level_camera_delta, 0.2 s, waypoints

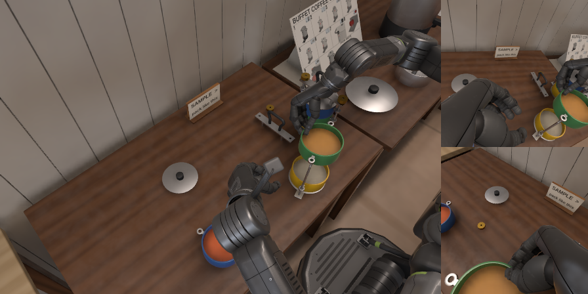R 219 684 554, 2 86 -51, -88 26 40, 0, tips 16 40 124, 17 53 124, 4 52 125, -12 44 118, -28 51 110. L 101 612 357, 67 65 36, 59 -17 -79, 21, tips 15 -29 124, 21 -64 125, 4 -65 125, -13 -65 121, -28 -68 109. Base. Camera 883, -1 81 59, 100 1 0

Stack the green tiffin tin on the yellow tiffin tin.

R499507500500499500500t505531484i504483492m501490495r501499500l500500500 L500500500t500501500i499500500m500500500r499500500l500500500 B500500500
